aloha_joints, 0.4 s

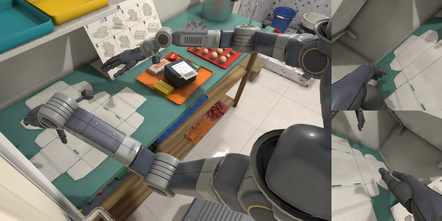R joints 26 69 -79 55 83 -36 -20, 701 -76 935, 21 17 -96, 74 61 27, 36, tips 70 91 81, 26 138 103, 4 147 109, -16 137 106, -36 115 95. L joints 3 48 12 70 -2 -72 -19, 682 289 971, 14 10 -98, -99 4 -14, 96, tips 15 12 123, 21 -106 124, 4 -106 125, -13 -107 122, -28 -104 102. Torso joints 605. Base. Camera 162 411 1544, 36 -54 -76, -82 -58 2
[0.048, 0.831, 0.208, 1.228, -0.028, -1.257, -0.323, 1.00, 0.015, 0.012, 0.123, 0.021, -0.106, 0.124, 0.004, -0.106, 0.125, -0.013, -0.107, 0.122, -0.028, -0.104, 0.102, 0.449, 1.205, -1.372, 0.958, 1.442, -0.621, -0.356, 0.38, 0.070, 0.091, 0.081, 0.026, 0.138, 0.103, 0.004, 0.147, 0.109, -0.016, 0.137, 0.106, -0.036, 0.115, 0.095, 0.605, 0.000, 0.000, 0.000]

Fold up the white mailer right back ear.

[0.048, 0.831, 0.208, 1.228, -0.028, -1.257, -0.323, 1.00, 0.015, 0.012, 0.123, 0.021, -0.106, 0.124, 0.004, -0.106, 0.125, -0.013, -0.107, 0.122, -0.028, -0.104, 0.102, 0.449, 1.205, -1.372, 0.958, 1.442, -0.621, -0.356, 0.00, 0.052, 0.091, 0.089, 0.029, 0.126, 0.114, 0.005, 0.071, 0.121, -0.014, 0.086, 0.122, -0.036, 0.097, 0.103, 0.605, 0.000, 0.000, 0.000]
